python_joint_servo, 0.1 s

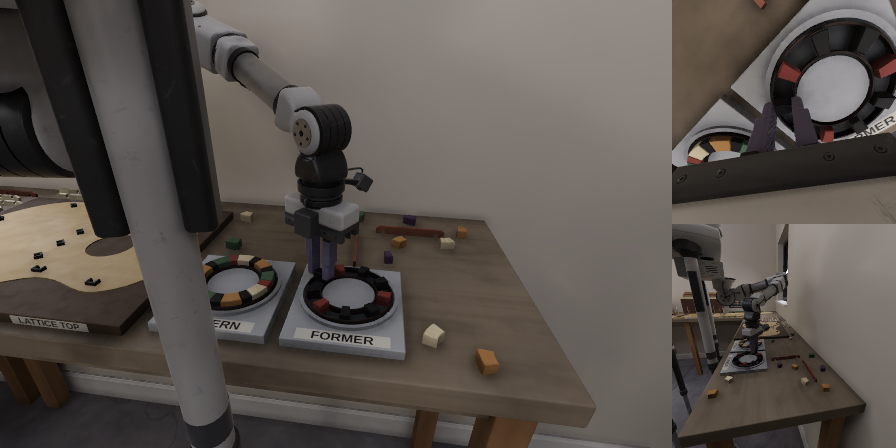R joints 8 108 102 139 87 69 -99, 324 -305 905, 0 0 -100, -71 -70 0, 20. Torso joints 672. Base. Camera -157 -253 1220, 89 -14 -44, -14 -99 2
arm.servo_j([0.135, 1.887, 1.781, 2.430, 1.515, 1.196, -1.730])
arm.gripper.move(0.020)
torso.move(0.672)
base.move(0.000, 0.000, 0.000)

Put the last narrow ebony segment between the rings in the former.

arm.servo_j([0.141, 1.881, 1.794, 2.428, 1.528, 1.192, -1.734])
arm.gripper.move(0.000)
